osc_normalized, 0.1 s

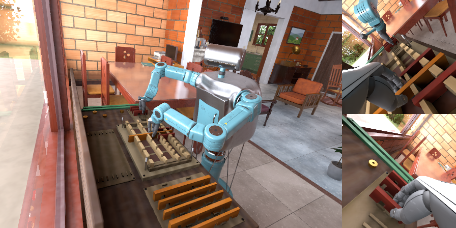R 436 -385 17, 0 0 -100, 0 -100 0, 6, tips 15 36 124, 24 57 126, 7 57 126. L 499 -35 30, 1 -2 -100, -1 100 -2, 5, tips 14 -36 124, 24 -56 125, 6 -57 125. Base. Camera 907 827 586, -47 -79 -40, -88 46 13

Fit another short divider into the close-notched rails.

[-0.001, 0.000, 0.036, 0.000, 0.000, 0.000, 1.00, 0.000, 0.000, 0.000, -0.006, -0.005, -0.002, -0.005, -0.006, -0.001, 0.000, 0.000, 0.000, 0.000, 0.000, 0.000, 1.00, 0.000, 0.000, 0.000, 0.000, 0.000, 0.000, 0.000, 0.000, 0.000, 0.000, 0.000, 0.000]
